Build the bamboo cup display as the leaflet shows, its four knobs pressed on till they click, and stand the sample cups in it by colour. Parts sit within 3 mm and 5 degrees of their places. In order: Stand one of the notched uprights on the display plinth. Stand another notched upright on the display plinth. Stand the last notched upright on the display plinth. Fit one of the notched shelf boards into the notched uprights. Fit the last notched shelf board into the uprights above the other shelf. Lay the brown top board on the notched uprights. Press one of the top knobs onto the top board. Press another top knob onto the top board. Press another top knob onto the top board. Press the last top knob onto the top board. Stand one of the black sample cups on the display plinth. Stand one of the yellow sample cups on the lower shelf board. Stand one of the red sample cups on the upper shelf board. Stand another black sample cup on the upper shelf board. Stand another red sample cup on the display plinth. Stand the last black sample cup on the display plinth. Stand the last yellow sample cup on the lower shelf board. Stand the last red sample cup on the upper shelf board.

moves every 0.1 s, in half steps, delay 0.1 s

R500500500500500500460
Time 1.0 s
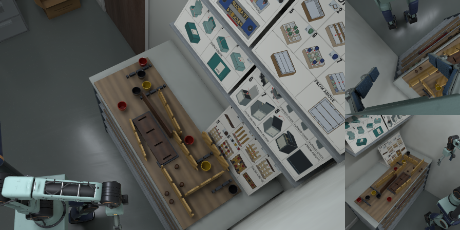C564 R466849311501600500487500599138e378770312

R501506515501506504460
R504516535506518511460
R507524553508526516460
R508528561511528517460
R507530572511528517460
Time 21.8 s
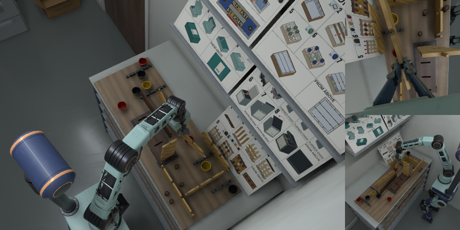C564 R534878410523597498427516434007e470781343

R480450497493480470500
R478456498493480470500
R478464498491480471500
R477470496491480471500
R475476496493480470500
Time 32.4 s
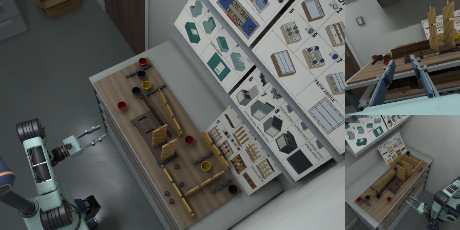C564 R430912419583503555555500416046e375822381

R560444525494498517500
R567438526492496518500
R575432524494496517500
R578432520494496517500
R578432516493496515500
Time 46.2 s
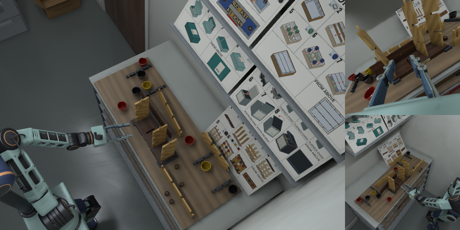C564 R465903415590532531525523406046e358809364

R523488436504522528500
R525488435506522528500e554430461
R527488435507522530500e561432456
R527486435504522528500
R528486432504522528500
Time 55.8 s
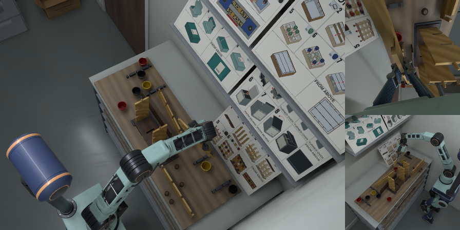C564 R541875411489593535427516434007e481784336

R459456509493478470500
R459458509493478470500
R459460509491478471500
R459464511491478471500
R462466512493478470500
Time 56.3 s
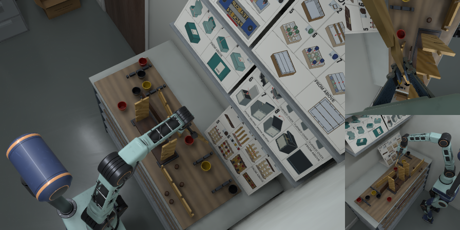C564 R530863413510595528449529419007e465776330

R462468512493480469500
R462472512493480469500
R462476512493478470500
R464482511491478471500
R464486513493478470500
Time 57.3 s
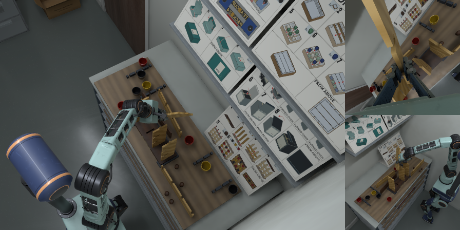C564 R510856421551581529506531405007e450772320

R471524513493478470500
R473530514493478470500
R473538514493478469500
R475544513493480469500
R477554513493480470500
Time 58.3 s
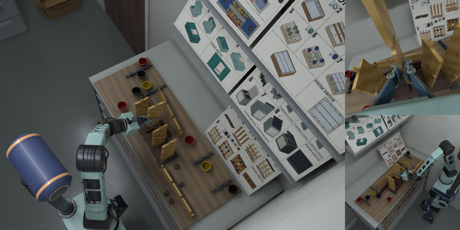C564 R496888428574551545551502414007e446780346

R488590507500494494500e486550584
R491574505
R494544502
R498516501
hold
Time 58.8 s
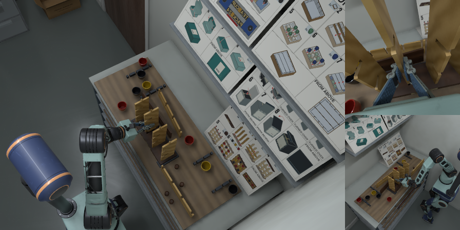C564 R494905429574549547553500415007e444790361

hold
hold
R499502498
R497508499501498502500
R497510497499498503500
R497510497
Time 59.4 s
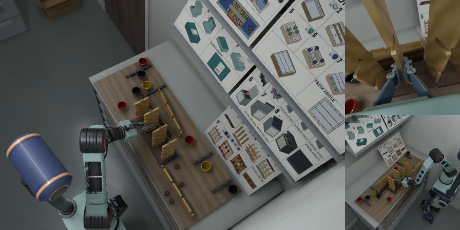C564 R493906428573549547554501416007e445790361

R497510497499498503500
R497510497
R499510498
R498510501
R497506503
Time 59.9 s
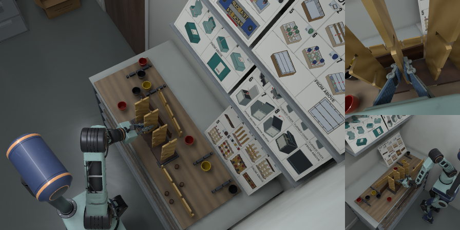C564 R493909428572551547555501416007e445791362

R496502506
R496500508
R495500508
R496502506
R498504501
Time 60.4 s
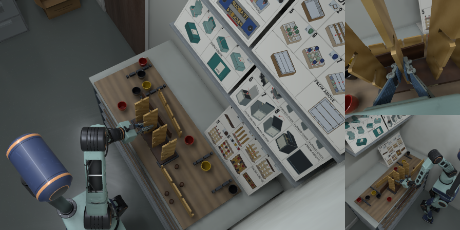C564 R492909429572551547554499416007e444792363

R499508498
R501510497
R502510499
R500510500
R500508500
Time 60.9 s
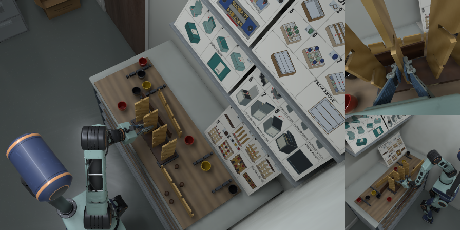C564 R492911428572551548555501416007e445793365

hold
hold
hold
R500500500500500500510
R500500500500500500505
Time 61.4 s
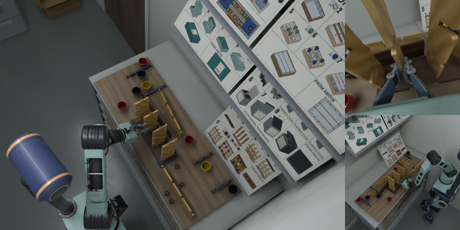C564 R492912428572551547555501416009e445794365

hold
hold
hold
hold
hold
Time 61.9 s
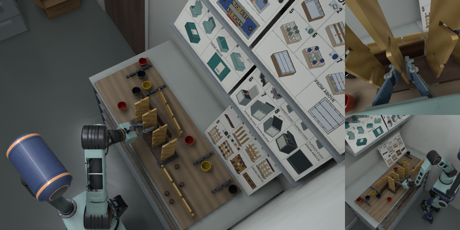C564 R492912428572551547555501416012e445794365

hold
R489494493500500500534
R469486479
R455478470
R449474466
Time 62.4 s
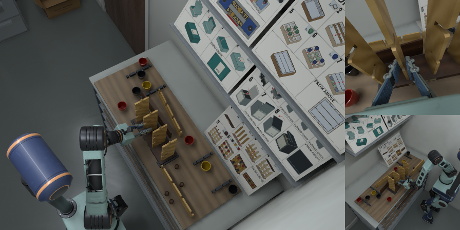C564 R486909424572551548555501416033e442791362

R448474462500502500492
R448474462
R459478460500510506500
R483484455503524514500
R504488452504532518500
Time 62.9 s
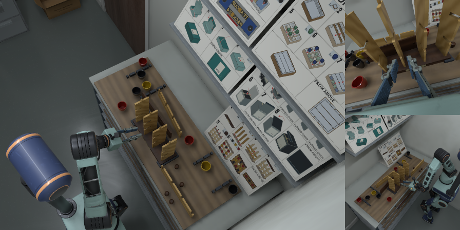C564 R475903413573554542547505412025e438784352

R512490451502532518500
R517492447502534518500
R522492443502534518500
R525492442502534518500
R528490438502534518500
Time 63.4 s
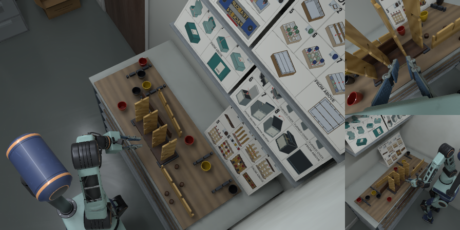C564 R480900398572566521516513402024e442778341

R532492437502534518500
R536492436502532518500
R538494435503532520500
R540494434503534520500
R541494438502534518500
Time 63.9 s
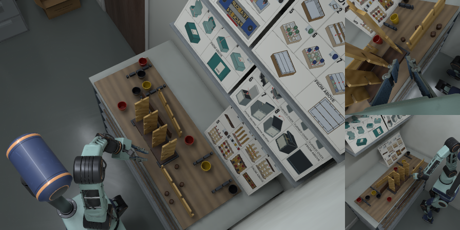C564 R490898381562578503483517403025e447773326

R543496437502534518500
R546500440502534518500
R549500442502532518500
R548502446502532518500
R550502450502532518500
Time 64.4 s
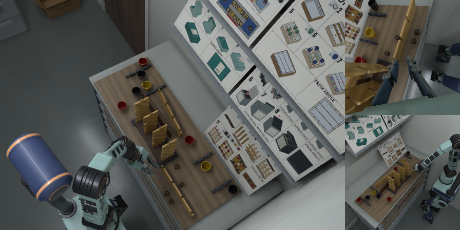C564 R503898364546588488451514414025e450771317

R552504455502534518500
R552508462502534518500
R553510465502532518500
R554512472502532518500
R554516480502530516500
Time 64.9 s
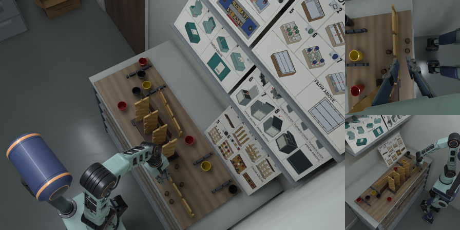C564 R518900354523595479425504434025e458773322

R555520488503528514500
R544516492502520510500
R520508497501508504500
hold
R498498501
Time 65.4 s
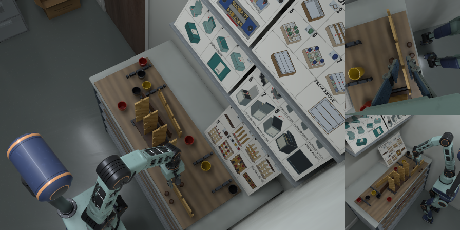C564 R527903352512597478416499446025e466776328

hold
hold
hold
R498500501
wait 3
R506524500499500498500
R513550500501500497500
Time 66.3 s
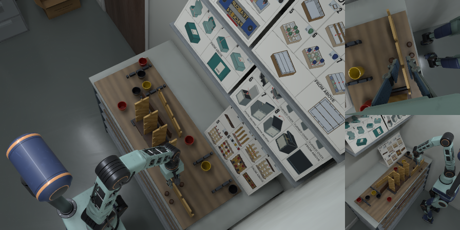C564 R527903352513597478416500446025e467776329

R512566498
R507566495
R502556495
R501536497
R501518497
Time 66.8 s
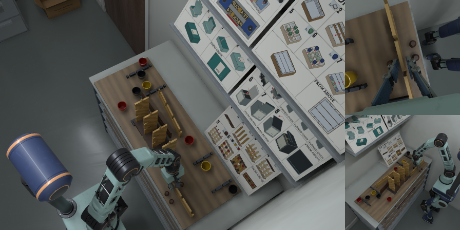C564 R529920351514597478416500446025e475782338

hold
hold
R498500501499500498476
hold
R500500500500500500500
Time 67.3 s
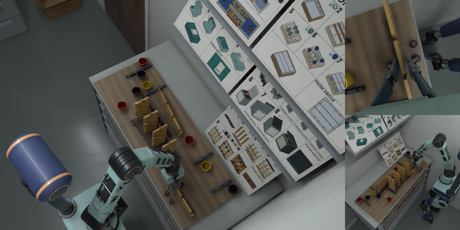C564 R529921351515597478416501446022e475782338

hold
hold
hold
hold
hold
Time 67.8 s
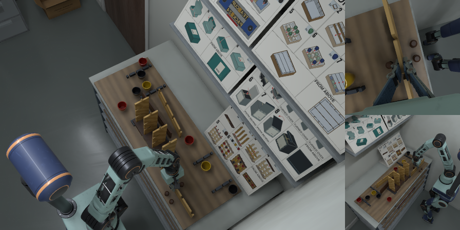C564 R529921351514597478416501446007e475782338

R500474500
R498448501503500501500
R495436504507496508500
R492438507514494516500
R491442510519492523500
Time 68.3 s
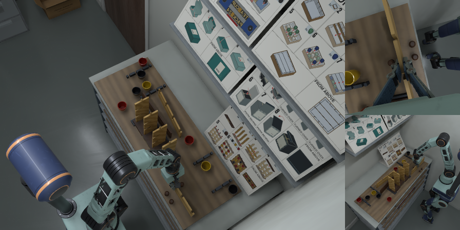C564 R528912351513597481417500445007e471778331

R487450511523492528500
R485456516523490528500
R484458519523490528500
R482462520525490527500
R484466519525490527500
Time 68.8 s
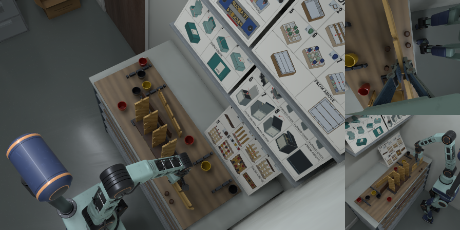C564 R524897355488599504423493437007e471775319

R482468520525490527500
R480472520523492528500
R479474518523492528500
R480478520525490527500
R478482521525490527500
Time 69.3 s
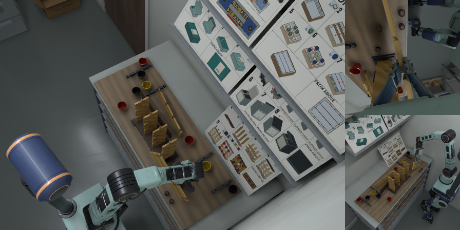C564 R520890360465591522430490429007e476777318

R477484519522492526500
R479486518522492526500
R481490518523490528500
R481494518525490527500
R481496518525490527500
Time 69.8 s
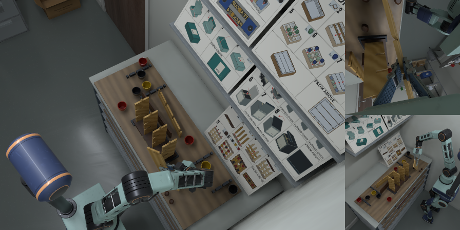C564 R513886366439570537441491420007e491784318

R483498517522492526500
R485500516522492526500
R486502514524492525500
R485506512525490527500
R487510511522490526500
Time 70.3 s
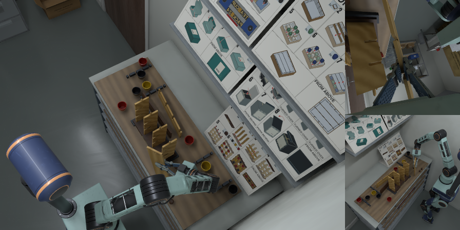C564 R508886370421543544450497413007e507796318

R489512510519492523500
R493508505511496513500
R498502501504500505500
hold
hold
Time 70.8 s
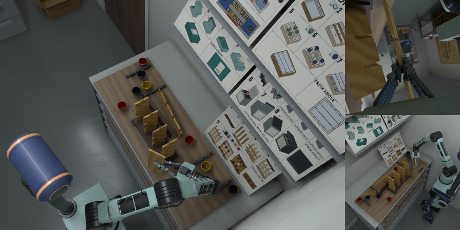C564 R506888372414526544455501411007e514803318

R497516499499502498500
R496528495499504498500
R499526496
R499516498499500498515
hold
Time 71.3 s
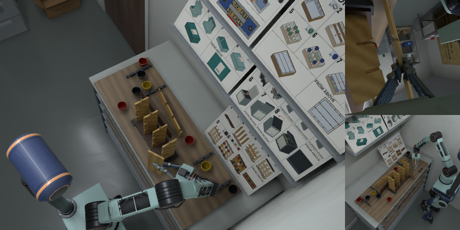C564 R506892372415526545453501412007e515805318

hold
R500500500
R500500500497500499500
R498492501493500488500
R496482501487500475500
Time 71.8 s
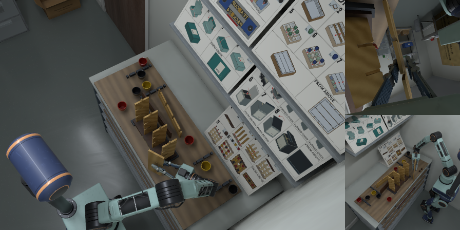C564 R506893372415529545453500411022e513802318

R494478502483500466500
R496480501483500466500
R496482501481500466500
R496484501481500466500
R494484502483500466500
